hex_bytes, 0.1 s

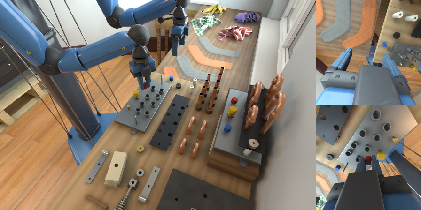R -76 531 584, 0 100 -1, -90 0 -44, 21. L 86 486 797, 0 100 0, -42 0 -91, 94. Base. Camera 628, -3 75 66, 100 3 0

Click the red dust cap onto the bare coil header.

7387C58477FF80A77CFFF800800800800800800000800800800
